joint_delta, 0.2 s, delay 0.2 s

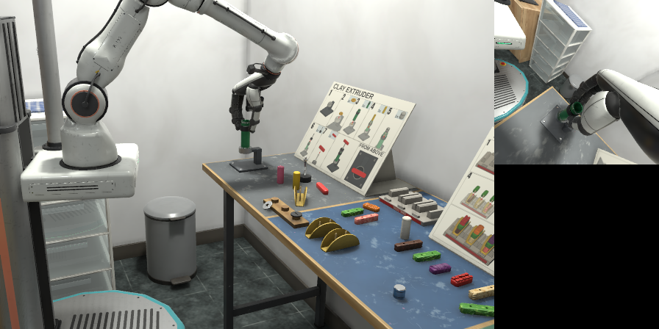R joints -6 27 93 4 97 -156, 538 165 146, -1 0 -100, -52 85 1, 29, tips 21 40 177, 34 92 179, 9 90 179, -14 57 94, -30 55 85. Torso joints 466. Base. Camera 278 -1434 549, 15 94 -32, 99 -16 1

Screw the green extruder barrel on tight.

R527414625660297725481t502526493i498484496m499489495r500500496l500501497 B500500500
